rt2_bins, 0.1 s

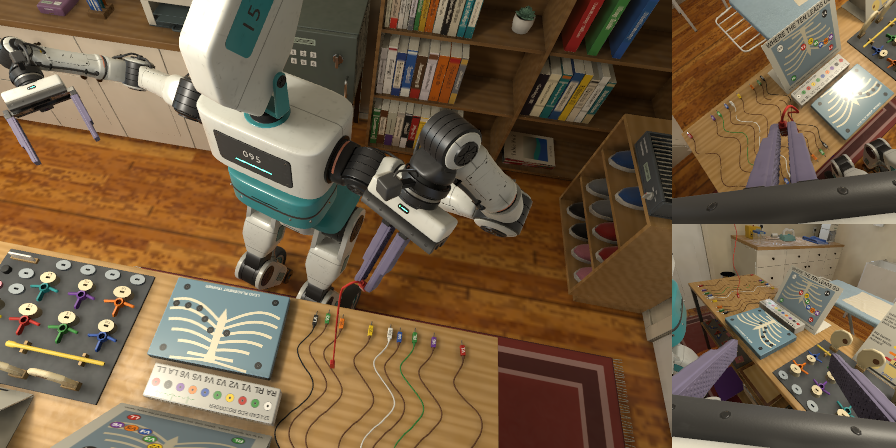R 309 -431 353, 42 79 -44, 88 -47 0, 128. L 345 376 510, 48 -14 -87, -28 -96 0, 11. Base. Camera 639 459 1145, -48 -24 -84, -47 88 2

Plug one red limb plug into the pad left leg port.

0 128 128 128 128 128 128 0 130 121 122 127 127 123 254 128 128 128
